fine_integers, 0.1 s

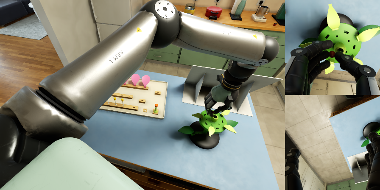R 464 -378 480, 0 0 -100, 0 100 0, 126, tips 0 -75 145, 23 74 147, 0 74 147, -23 74 147. L 596 -18 215, -1 0 -100, 39 -92 -1, 9, tips 0 13 144, 23 -9 146, 0 -14 147, -23 -10 146. Base. Head 34 48. Camera 122 40 716, 56 37 -74, 55 -83 0
46369,-37845,48039,-1,-31396,-26,12610,0,-7531,14509,2303,7363,14674,0,7363,14674,-2303,7363,14674,59582,-1835,21492,-30722,-6271,166,886,0,1299,14422,2303,-864,14574,0,-1356,14690,-2303,-1004,14565,0,0,0,5851,8334

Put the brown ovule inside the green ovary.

46333,-37774,48077,0,-31407,-15,12610,0,-7528,14510,2303,7360,14675,0,7360,14675,-2303,7360,14675,59781,-3887,20610,-30844,-5915,118,0,0,1027,14334,2303,-853,14578,0,-913,14577,-2303,-992,14569,-4,3,3,5867,8333
